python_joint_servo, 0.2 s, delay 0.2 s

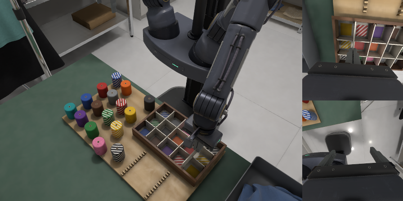R joints -10 -13 -13 121 -24 73 5, 281 -300 261, 0 0 -100, 0 -100 0, 110. L joints 19 31 -11 97 -18 45 -12, 436 418 81, 0 0 -100, 7 -100 0, 1. Torso joints 502. Base. Camera 806 611 780, -43 -49 -76, -75 66 -1
right.servo_j([-0.176, -0.233, -0.221, 2.111, -0.420, 1.270, 0.089])
right.gripper.move(0.110)
left.servo_j([0.339, 0.537, -0.185, 1.685, -0.307, 0.779, -0.213])
left.gripper.move(0.001)
torso.move(0.502)
base.move(0.000, 0.000, 0.000)

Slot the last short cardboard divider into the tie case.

right.servo_j([-0.176, -0.232, -0.221, 2.111, -0.420, 1.270, 0.089])
left.servo_j([0.345, 0.561, -0.186, 1.685, -0.308, 0.754, -0.212])
left.gripper.move(0.000)
